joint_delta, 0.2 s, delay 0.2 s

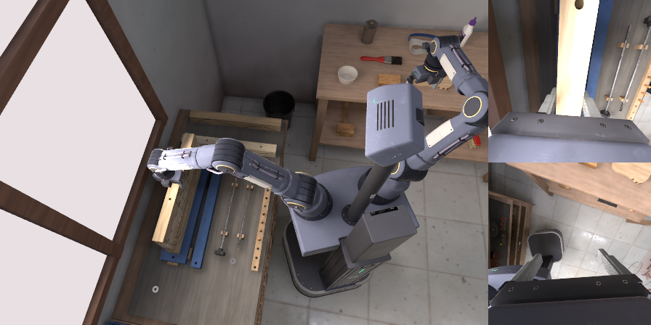R joints 9 -1 -4 98 -20 79 -10, 355 -370 400, 0 0 -100, 0 -100 0, 110. L joints 60 25 -8 73 -4 64 -88, 251 678 251, 0 0 -100, -38 -92 0, 44. Torso joints 595. Base. Camera -368 391 1517, 46 -1 -89, -20 -98 -9

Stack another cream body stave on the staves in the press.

L503508500505501487499490 B500500500
